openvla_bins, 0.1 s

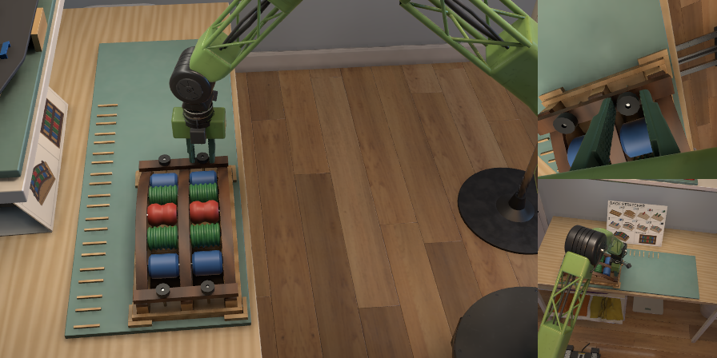R -150 -43 1604, -1 68 73, 100 1 0, 33. Base. Camera 2001, 1 -68 -73

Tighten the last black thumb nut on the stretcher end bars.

128 128 128 128 131 132 39 128 128 128
